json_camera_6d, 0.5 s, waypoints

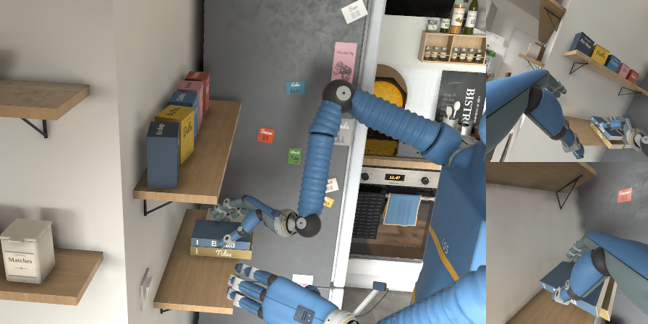R -72 226 1756, -84 51 22, -20 -64 74, 116, tips 32 15 201, 37 156 200, 7 156 200, -26 151 195. L 76 302 1280, -23 3 97, 91 36 20, 154, tips 26 17 196, 37 -167 199, 7 -168 200, -22 -169 194. Camera 992, 5 -92 -38
{"right": {"position": [-0.072, 0.226, 1.756], "rotation": [-0.514, -0.578, -0.634, -0.195, -0.641, 0.743], "gripper": 0.116, "thumb": [0.032, 0.015, 0.201], "index": [0.037, 0.156, 0.200], "middle": [0.007, 0.156, 0.200], "ring": [-0.026, 0.151, 0.195]}, "left": {"position": [0.076, 0.302, 1.280], "rotation": [0.346, -0.931, 0.114, 0.909, 0.363, 0.203], "gripper": 0.154, "thumb": [0.026, 0.017, 0.196], "index": [0.037, -0.167, 0.199], "middle": [0.007, -0.168, 0.200], "ring": [-0.022, -0.169, 0.194]}}

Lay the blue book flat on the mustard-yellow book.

{"right": {"position": [-0.070, 0.230, 1.804], "rotation": [-0.522, -0.578, -0.627, -0.181, -0.644, 0.744], "gripper": 0.100, "thumb": [0.030, 0.030, 0.201], "index": [0.037, 0.156, 0.200], "middle": [0.007, 0.156, 0.200], "ring": [-0.023, 0.138, 0.195]}, "left": {"position": [0.075, 0.302, 1.280], "rotation": [0.347, -0.931, 0.115, 0.909, 0.364, 0.203], "gripper": 0.154, "thumb": [0.026, 0.017, 0.196], "index": [0.037, -0.167, 0.199], "middle": [0.007, -0.168, 0.200], "ring": [-0.022, -0.169, 0.194]}}
